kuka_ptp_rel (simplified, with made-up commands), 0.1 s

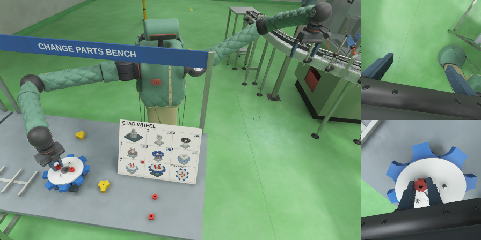R joints 96 76 -93 104 -88 92 158, 702 -557 113, 0 0 -100, -76 65 0, 24. L joints 35 119 -11 98 119 -112 2, 418 737 515, 0 0 -100, 0 -100 0, 110. Torso joints 583. Base. Camera 1390 -73 970, -74 12 -66, 14 99 3

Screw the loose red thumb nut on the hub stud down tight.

R: PTP_REL {A1 -0.19, A2 0.01, A3 0.11, A4 0.00, A5 -0.06, A6 -0.06, A7 -3.02}
R: GRIP(39.1)
